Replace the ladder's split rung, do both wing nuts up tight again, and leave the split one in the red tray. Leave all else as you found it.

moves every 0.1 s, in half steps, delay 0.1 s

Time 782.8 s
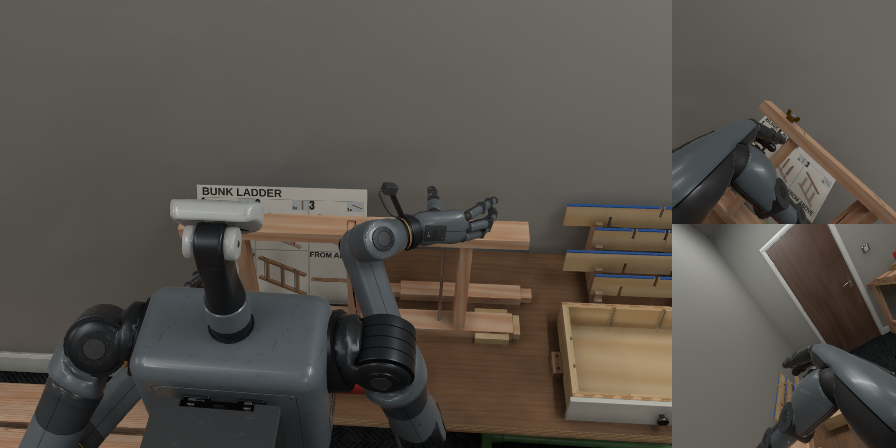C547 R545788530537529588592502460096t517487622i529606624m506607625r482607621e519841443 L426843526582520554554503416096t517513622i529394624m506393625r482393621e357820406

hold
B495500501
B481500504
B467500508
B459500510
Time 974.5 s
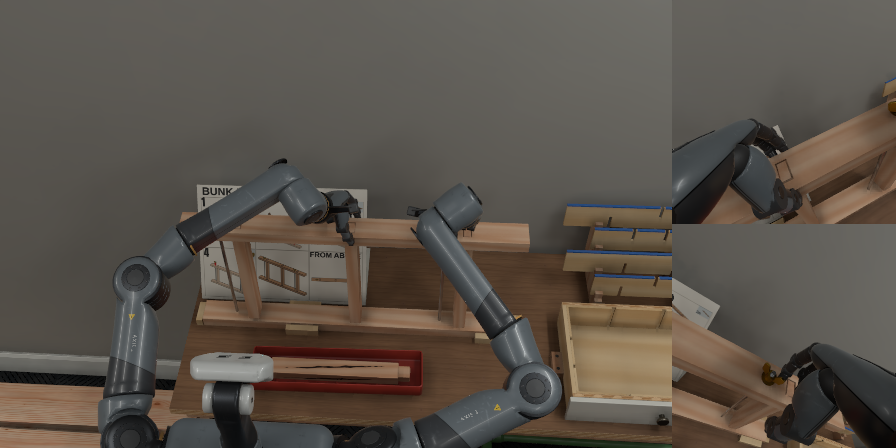C547 R546829546500600499529501596029t517513623i526574625m506544575r487540567e568820445 L490836559531595496491499400051t517484624i527416625m506416624r486457556e393804498

R498462504i499492498 Lt504465490i503512500m497514498
R496454498i500495499 Li503512500m497514498
R496458498i500504501 Lt504467490i503514499m497516497
R497470501i501512502 L499496497t504469491i503516499m497517496
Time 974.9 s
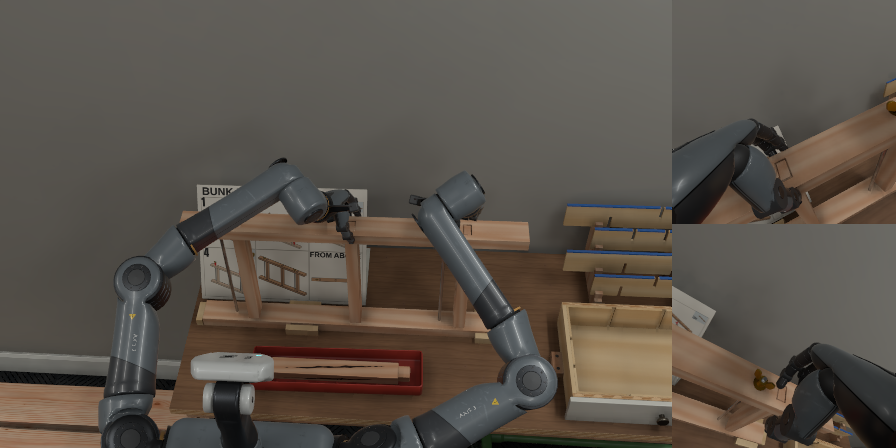C547 R547822547500600498529502596025t517513623i525565623m506544575r487540567e566819449 L490836559531595496491499400051t517482624i527414625m506414625r486457556e394804498

R498484499i501512501 Li503516499m497518496
Ri501508500 Li503516499m497517496
Ri500504500 Li503516499m497517497
Li503515499m497517497
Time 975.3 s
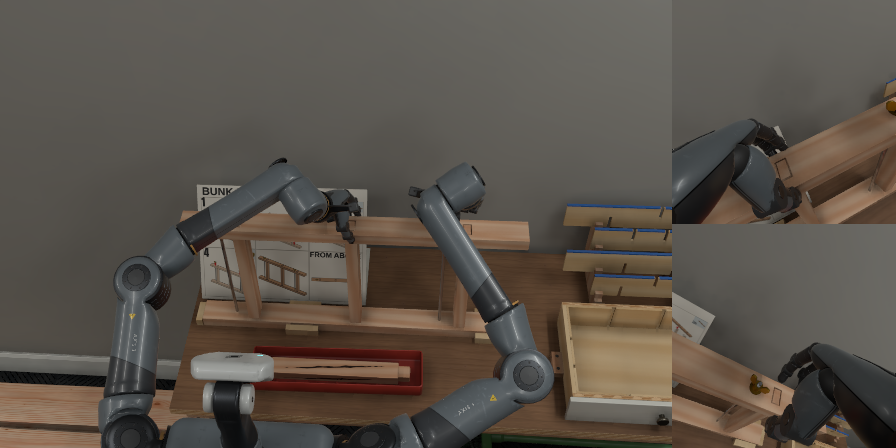C547 R547818547500600498529502596031t517513623i526578624m506544575r487540567e565818451 L490836559531595496491499400051t517481624i527414625m506414625r486457556e393804498

L500496496i503515499m497517497
Li503516499m497517496
R499498497 Li503516499m497517496
Li503516499m497517496
Li503515499m497517497
Li503515499m497517497
Li503516499m497517497
Li503516499m497517497
Rt500496500i500504500 L501500498t502481496i501509500m498511498
Rt500490500i501510500 Lt500497500i500502500m499502500
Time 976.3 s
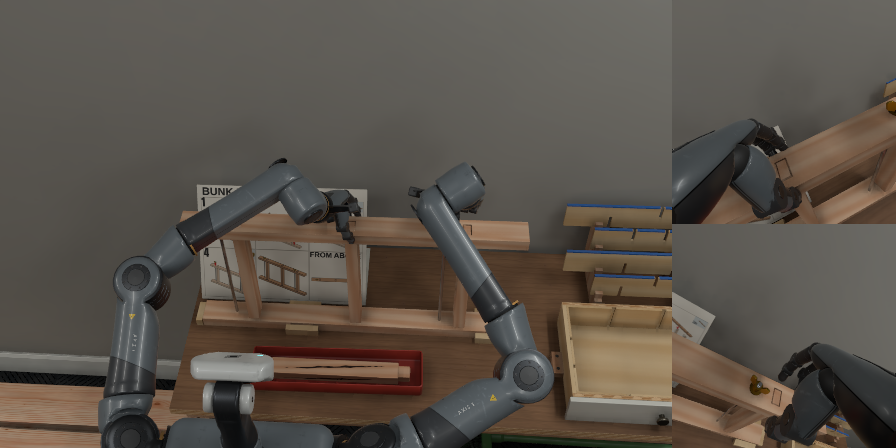C547 R546818547500600499529501596032t517513623i527579625m506544575r487540567e565818451 L490836559531595496491499400051t517482624i527414625m506414625r486457556e393804498

Rt500485500i501515500 L499500497t500501500i500499500m500499500
Rt500485500i501514500 Lt500501500i500499500m500499500
Lt500501500i500498500m500498500
Lt500502500i500498500m500498500
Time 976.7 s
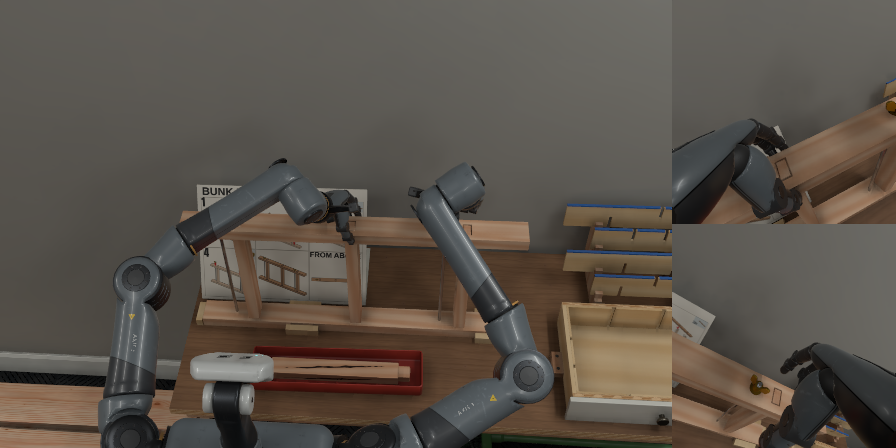C547 R546818547500600499529501596056t517497623i528596625m506544575r487540567e565818451 L490836559531595496491499400055t517483624i527412625m506412625r486457556e393804498

Lt500510500i501493500m500493500r500501503
Lt500517500i501489500m500487500r500502506
Li501489500m500489500r500502508
Li500496500m500496500r500501506
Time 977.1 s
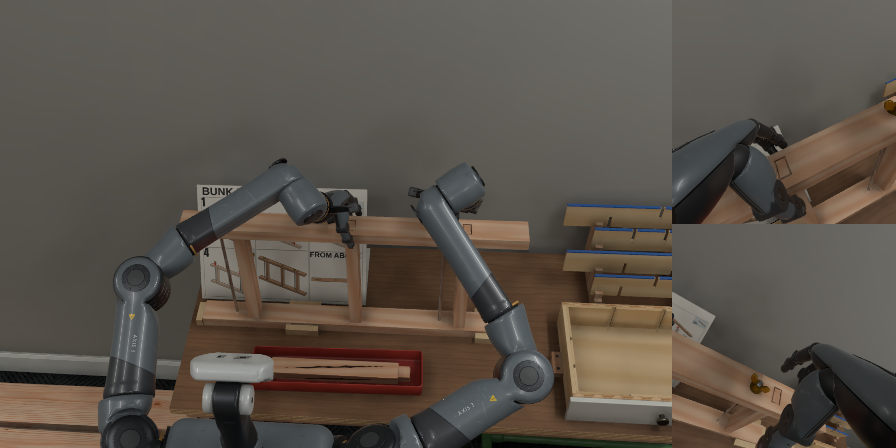C547 R546818547500600499529501596060t517494623i528597625m506544575r487540567e565818451 L490836559531595496491499400078t517496624i528401625m506401625r487459560e393804498

Li500503500m500503500r500500504
Li500503500m500505500r500500503
Li500504500m500505500
Li500504500m500504500
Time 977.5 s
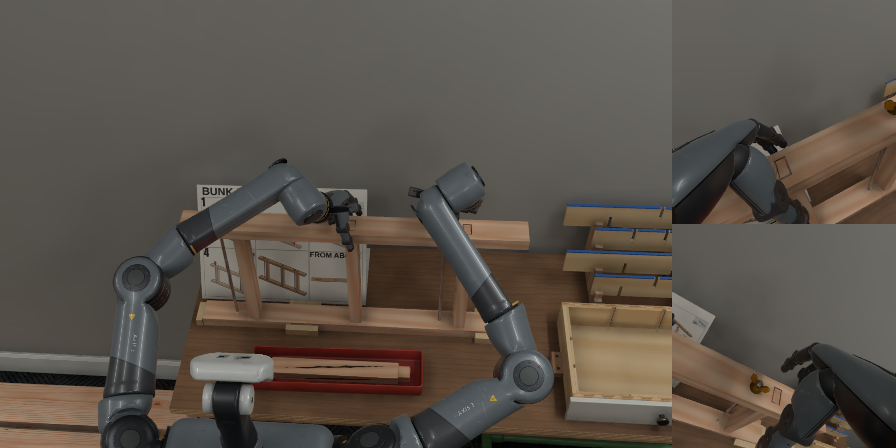C547 R546818547500600499529501596060t517494623i528597625m506544575r487540567e565818451 L490836559531595496491499400082t517501624i528402625m506403625r487459566e393804498

L500498500
L500494500
L500486500
L500474500
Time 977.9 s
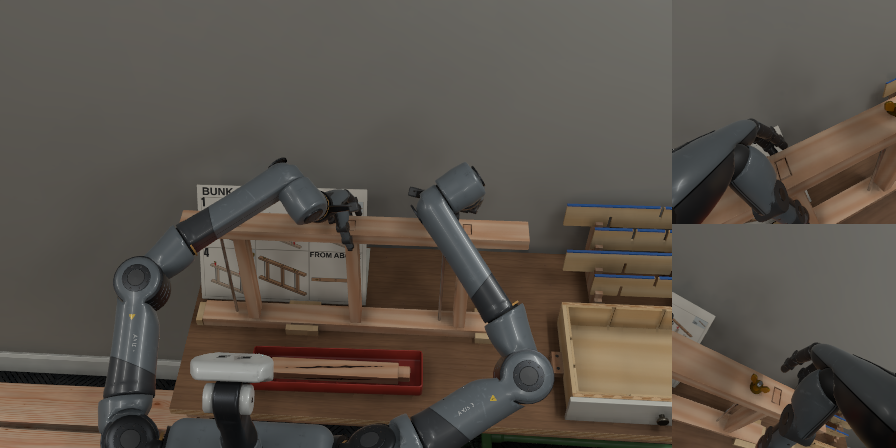C547 R546818547500600499529501596060t517494623i528597625m506544575r487540567e565818451 L490835559531595496491499400079t517501624i528406625m506406625r487459567e394804498

R498498499 L501464498
R494498500 L499458497
R488496502 L494456493
R480492502 L483462484
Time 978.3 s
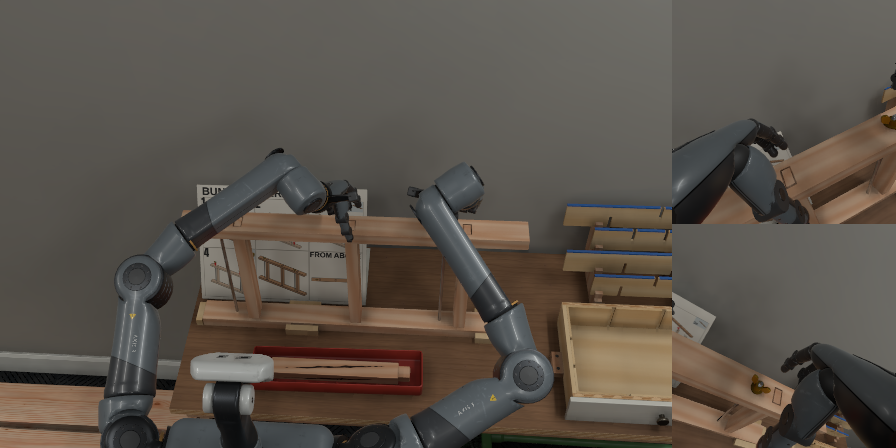C547 R546818547500600499529501596060t517494623i528597625m506544575r487540567e565818451 L490827559531595496491499400079t517501624i528406625m506406625r487459567e395802497

R471490503 L467474475501500503500
R462490504502498501500 L453484463
R458492507501498503500 L442490452500500504500
R452498511501496507500 L436496445500500504500
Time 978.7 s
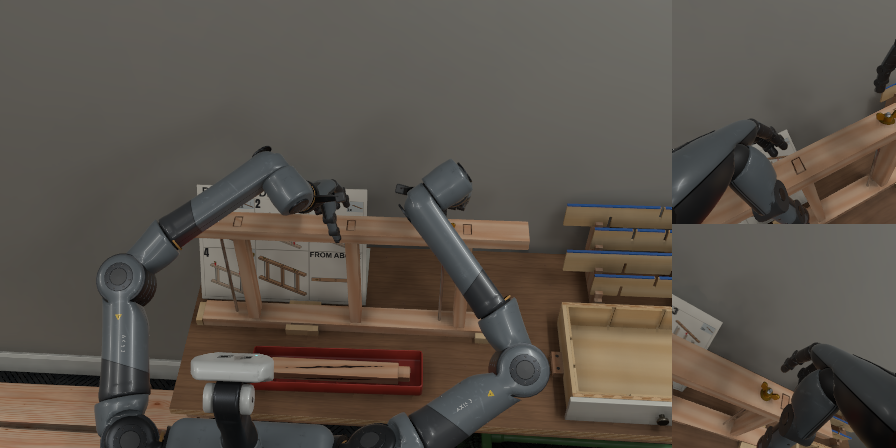C547 R539816548499600499528501596060t517494623i528597625m506544575r487540567e564817454 L482822552530595497491500400079t517501624i528406625m506406625r487459567e388798495

R449502513502494510500 L436498445500500504500
R446504516502494510500e490502518 L433500446500500506500
R445504518502494510500e488498519 L435502447500500506500
R443504517504494512500 L435504449498500506500
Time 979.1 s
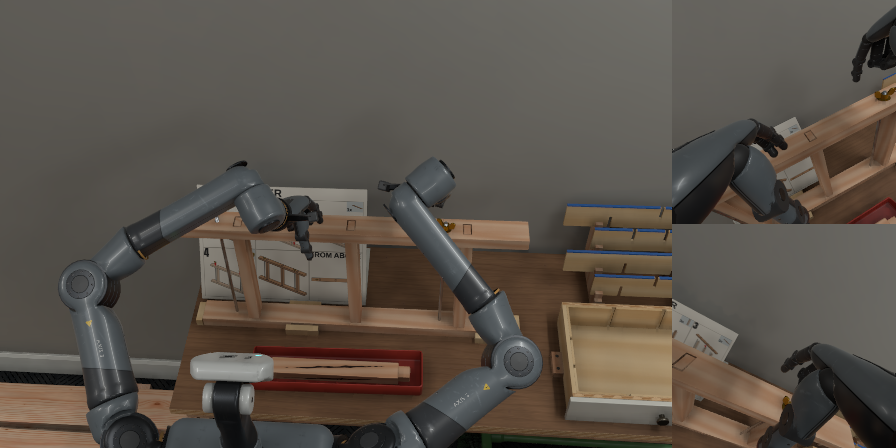C547 R527817551493600500524502597060t517494623i528597625m506544575r487540567e561818459 L468822540526596498491501400079t517501624i528406625m506406625r487459567e372796491

R443504517504494512500 L435512458498500506500
R443504517504494510500 L438526472500500506500
R445506518504494510500 L439542485499498508500
R444506516504494510500 L441554497498498510500
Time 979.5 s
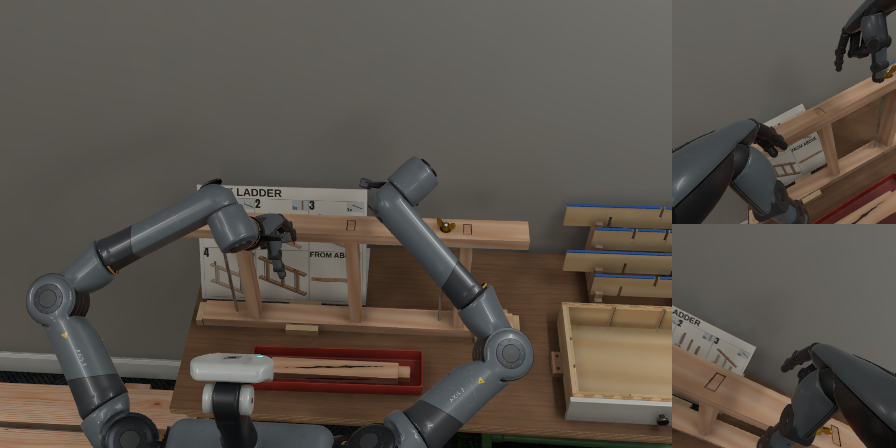C547 R515818555485599502520501598060t517494623i528597625m506544575r487540567e558819463 L455826532523597499492500400079t517501624i528406625m506406625r487459567e359797485

R442506515502494510500 L442560504500498511500
R442508510502494510500 L443562507501498509500
R440510508502494510500 L441562506501498509500e461514475
R439512505501494509500 L441562506501498509500
